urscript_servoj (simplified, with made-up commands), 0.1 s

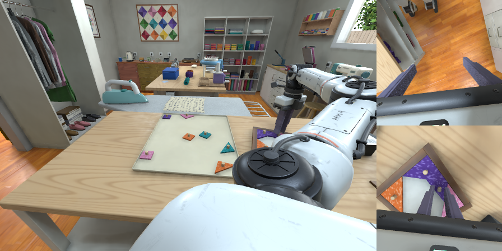R joints 74 128 -84 50 -79 91 -32, -69 -796 48, 0 0 -100, -71 -71 0, 26. L joints 146 8 -140 43 151 -111 21, 492 182 363, 0 0 -100, 0 100 0, 128. Torso joints 400. Base. Head -68 30. Camera 104 -84 417, 32 -80 -50, -93 -37 0
right: servoj([1.2960, 2.2270, -1.4641, 0.8691, -1.3706, 1.5926, -0.5601])
right: rq_move(203)
left: servoj([2.5554, 0.1433, -2.4348, 0.7578, 2.6383, -1.9413, 0.3730])
left: rq_move(0)
set_torso([0.400])
set_base([0.000, 0.000, 0.0000])
set_head([-1.1866, 0.5234])

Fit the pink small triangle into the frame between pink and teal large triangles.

right: servoj([1.2820, 2.2278, -1.4306, 0.9046, -1.3568, 1.5842, -0.4940])
left: servoj([2.5544, 0.1421, -2.4347, 0.7559, 2.6384, -1.9420, 0.3730])
set_base([0.000, 0.000, -0.0001])
